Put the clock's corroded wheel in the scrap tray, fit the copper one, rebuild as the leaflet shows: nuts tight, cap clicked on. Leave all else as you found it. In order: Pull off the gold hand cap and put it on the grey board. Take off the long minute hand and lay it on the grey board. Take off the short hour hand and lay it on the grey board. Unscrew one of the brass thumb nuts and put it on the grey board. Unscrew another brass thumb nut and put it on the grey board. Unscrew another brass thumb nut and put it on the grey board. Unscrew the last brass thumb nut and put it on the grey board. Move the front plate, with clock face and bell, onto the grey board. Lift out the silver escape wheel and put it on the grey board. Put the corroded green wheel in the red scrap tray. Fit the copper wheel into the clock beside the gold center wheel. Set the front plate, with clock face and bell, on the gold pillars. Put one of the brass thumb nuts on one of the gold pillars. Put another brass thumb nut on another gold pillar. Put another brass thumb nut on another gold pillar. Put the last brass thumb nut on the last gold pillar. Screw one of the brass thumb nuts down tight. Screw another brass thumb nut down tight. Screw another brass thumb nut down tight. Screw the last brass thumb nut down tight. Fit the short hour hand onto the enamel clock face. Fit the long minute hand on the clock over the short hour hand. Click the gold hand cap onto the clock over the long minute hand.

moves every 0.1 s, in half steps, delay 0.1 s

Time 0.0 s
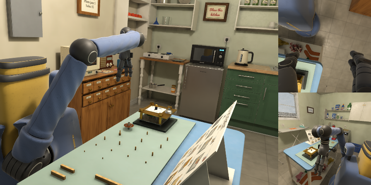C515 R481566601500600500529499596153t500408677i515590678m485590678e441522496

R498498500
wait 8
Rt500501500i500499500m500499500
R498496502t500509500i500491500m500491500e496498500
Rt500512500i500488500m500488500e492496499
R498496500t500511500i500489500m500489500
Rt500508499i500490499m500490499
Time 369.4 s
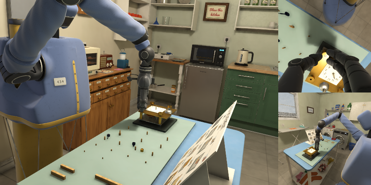C515 R512587519501600501509499600011t500482676i515515678m485516678e443465440

R499500506498596501500
R499500506500594500500e511524488
R500500504499596498500
R500502504499596498500i500501500m500497498
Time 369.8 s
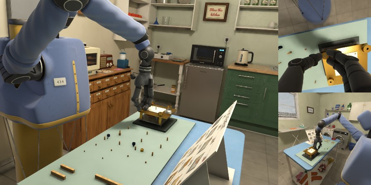C515 R512587520500600500578500562010t500483676i515513677m485517678e446471437

R500502504500596500500t500504499i500498500m500497499e511528488
R500502504500580500500
R500502504499544498500
R502502503499514498500
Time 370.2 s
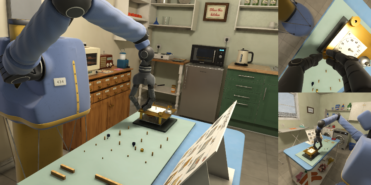C515 R512587520500600500600500504008t500484676i515512677m485516677e447475435

R501502502500502500500
hold
R501502502500496500500t500502500m500498500
R501500502500492500500t500501500m500499500
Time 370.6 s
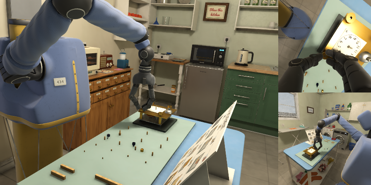C515 R512587520500600500600500502008t500484676i515511677m485516678e447475435

R501498502500474500500t500499500i500501500m500501500
R501498502500440500500t500497500i500503500m500503500e494484506
R501496502500414500500t500496500i500504500m500505500
R501496502499406498500t500493500i500509500m500507500e489476509
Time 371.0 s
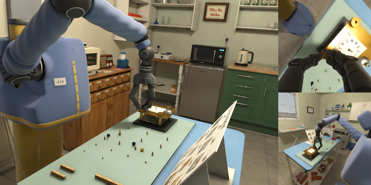C515 R512587520500600500595500533011t500482676i515513677m485517678e446472437

R500498500500404500500t500494500i500509500
R500498500500404500500e489480509
R501500502500404500500i500504500m500502500
R500500504500404500500t500504500i500497501m500496500e491480513
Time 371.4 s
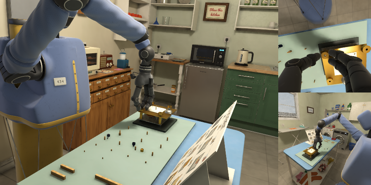C515 R512587519500600500550500587025t500475676i515522677m485523678e444467439

R499502503500404500500i500497500
R501502502500422500500t500504500i500496500e494484509
R499502503500494500500t500504500i500495500m500496500
R499500503500564500500t500499500m500496500e506518487
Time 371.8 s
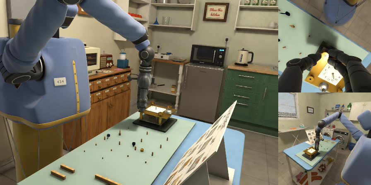C515 R512587520500600500494500600018t500479676i515520678m485519678e443464441

R499500503500594500500t500499500i500496500m500496500
R498498504500600500500i500499500m500496500
R498498504500598500500i500501500m500496500e511526484
R498500504500596500500m500496500
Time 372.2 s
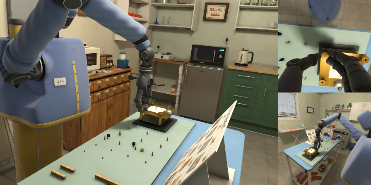C515 R512587520500600500551499586015t500478677i515516678m485515678e445469438

R498498504497596499500t500506498i500496499m500496498e510522489
R499500503498596501500t500513496i500490497m500491496
R498498504500594500500t500517493i500486495m500488494e511524491
R499498503500566500500t500512495i500491497m500490496
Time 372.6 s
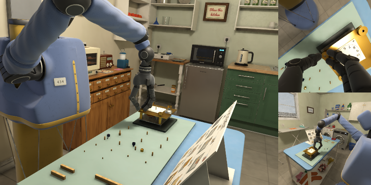C515 R512587520500600500597500523009t500482676i515512677m485514677e447474436

R499500503500528500500t500507497i500495498m500492497
Rt500502500i500495498m500493498
Rt500503500
Rt500504499i500494497m500492497
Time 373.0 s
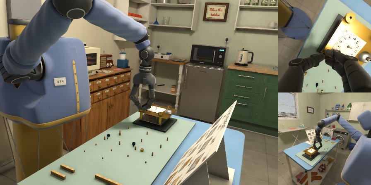C515 R512587520500600500600500502001t500489673i515511677m485513677e447475435

Rt500501500i500497498m500495498
Rt500493502i500505500m500503500
Rt500486503i500513501m500511501
Rt500484504i500514502m500513501
Rt500482504m500512501
Rm500505500
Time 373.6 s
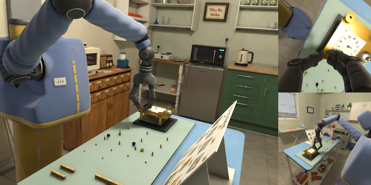C515 R512587520500600500600500502024t500477676i515522678m485523678e448475435

Rt500498500
hold
R499488503t500503500e492480510
R499476503e481456522
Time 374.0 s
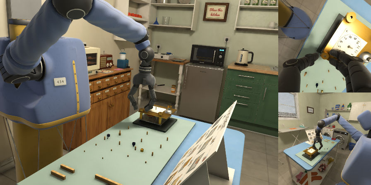C515 R512587520500600500600500502032t500471676i515525678m485526678e448475435

R502470506499496498500e481458522
R504474507500488500500e488476515
R510482505500474500500e497486514
R516486507500458500500e501486516
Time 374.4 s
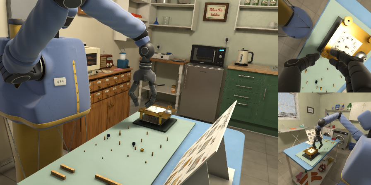C515 R513582521500600500600500509030t500473677i515525678m485526678e444466440

R516488511500440500500e503484519
R517490513500426500500e506490517
R519490512500414500500e509496514
R519492512500408500500e505490518
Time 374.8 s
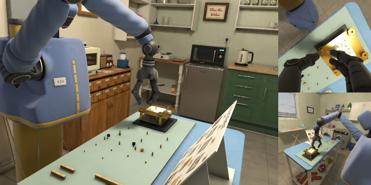C515 R517580522500600500584500554030t500473677i515525678m485526678e445463444

R516494511500406500500e502482525
R517494513500404500500e499478529
R519494512500406500500e499478532
R519496512500406500500e499478532
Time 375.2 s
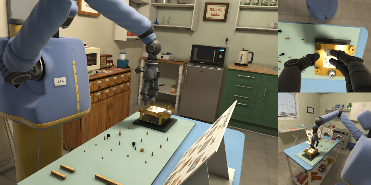C515 R520579524500600500536500593030t500473677i515525678m485526678e445460449

R520494513502406499500e500476533
R519496512502406499500e500476533
R518496510500406500500e499478536
R519496512500404500500e499478540
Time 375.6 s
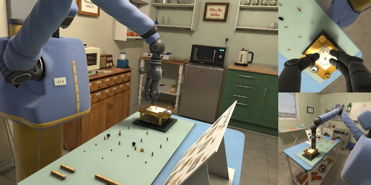C515 R525578526500600501459499591030t500473677i515525678m485526678e444453459

R519496512502406499500e499478540
R517498513502404499500e499478540
R519496512502406499500e499478543
R519498512500406500500e499480548
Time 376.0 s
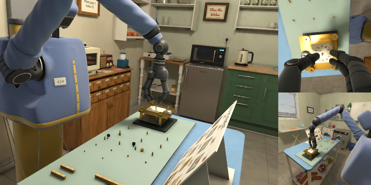C515 R529578528499600501413499550030t500473677i515525678m485526678e443448466

R519498512502406499500e499480548
R519498512502406499500
R521496511501406497500
R519500512502404499500
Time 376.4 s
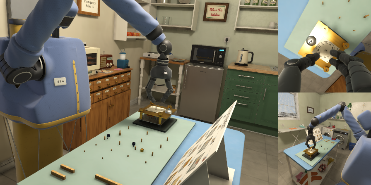C515 R533578530499600501402499481030t500473677i515525678m485526678e443443477

R519498512502406499500e499484555
R519500512502406499500
R519498512500406500500
R519500512502404499500
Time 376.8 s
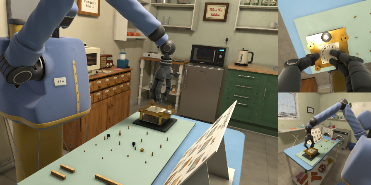C515 R538578532499600500446499416030t500473677i515525678m485526678e443439493

R516500511502410499500
R517500508502416499500
R516498511502418499500e506502536
R515500509502418499500e514510510
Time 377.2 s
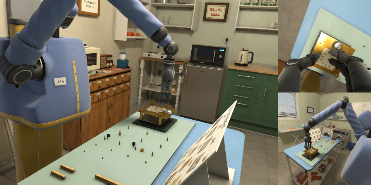C515 R542578534499600500510500400030t500473677i515525678m485526678e443438503

R515502509500416500500e521516492
R517500508500418500500e522518486
R518500510502422499500e520518490
R516502511502432499500e521520489
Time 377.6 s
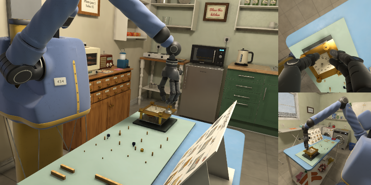C515 R546579536499600499560500420030t500473677i515525678m485526678e446440502

R516502511500446500500e525522487
R515504509500462500500e524522490
R513506509499478498500e518518495
R506504506499490498500e512512497
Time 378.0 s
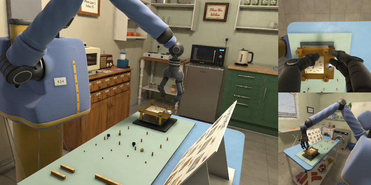C515 R549580538500600500588500452030t500473677i515525678m485526678e449443500

hold
hold
hold
hold
hold
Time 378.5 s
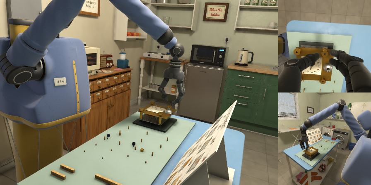C515 R550580538500600500590500456030t500473677i515525678m485526678e451445499

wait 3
R498506501
R496514500
R496520500
R498522501
R498520501
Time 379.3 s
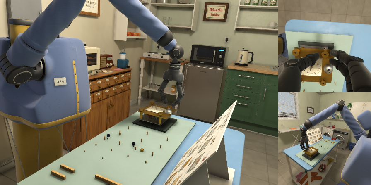C515 R550583538500600499590500456030t500473677i515525678m485526678e452446499

R498514501
R498506501
hold
hold
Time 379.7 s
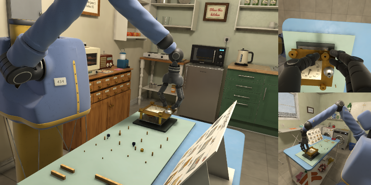C515 R550587538500600500590500455030t500473677i515525678m485526678e453447498

Rt500505500i500495500m500496500
hold
Rt500505500i500495500m500496500
Rt500505500i500494500m500496500
Rt500501500i500495500m500496500
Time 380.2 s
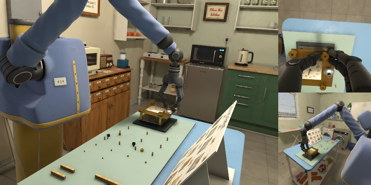C515 R550587538500600500590500455021t500478677i515521678m485522678e453447498

Rt500499500i500494500m500496500
Ri500499499m500496500
Ri500500499m500496500
Rm500495500
Rt500503499i500496499m500499499
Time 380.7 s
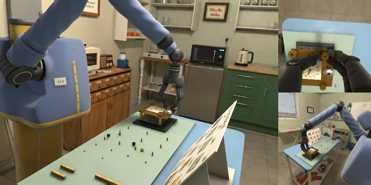C515 R550587538500600500590500455018t500477677i515518678m485517678e453447498

Rt500506498i500494499m500498499
Rt500507498i500493498m500497498
Rt500505498i500494498
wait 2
R499498503500546500500
R499500503500592500500
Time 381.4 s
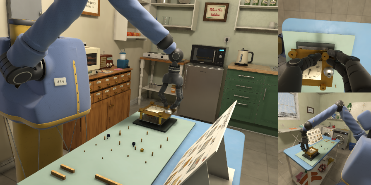C515 R550587538500600499588499452016t500479676i515517678m485517678e453447498

R501500502500608500500
R499498503500608500500t500505499m500496499
R499498503499608498500t500506499i500496499m500495499
R499498503498608501500t500506498
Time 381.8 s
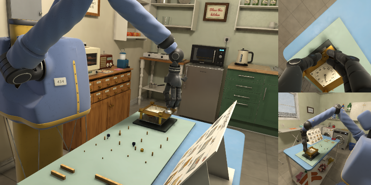C515 R550587538500600501526500403014t500480676i515515678m485516677e457453488

R501498502498608501500i500495499
R501498502498608501500i500495498
R501498502497606499500m500495498
R499498503497604499500e521538473
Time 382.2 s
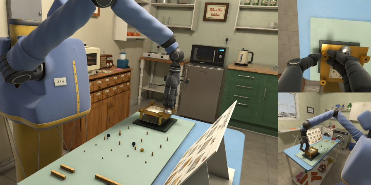C515 R551587538500600500439500421013t500480676i515515678m485516678e463464476

R499498503497602499500
R500498500498604501500
R500498500500604500500
R500498500500604500500e518538477
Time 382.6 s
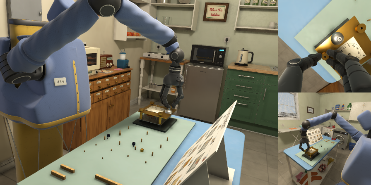C515 R551587538500600500403500477013t500480676i515515678m485516678e466470472

R500496500498602501500
R499496503497600499500
R499498503497600499500
R498498501500598500500
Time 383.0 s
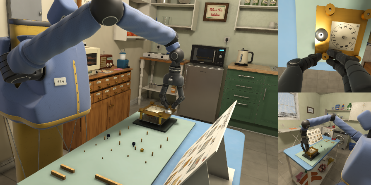C515 R551587537500600500419500558013t500481676i515515678m485516678e470480465

R499498503500598500500e513532487
R499496503498600501500
R499496503498598501500
R499498503500594500500
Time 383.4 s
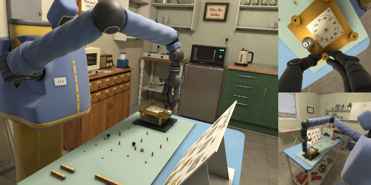C515 R550587537500600500471500596013t500480676i515515678m485516678e472485463

R499498503499588498500e507520493
R499496503500588500500e499492506
R499496503498586501500
R499496503498588501500e506514498
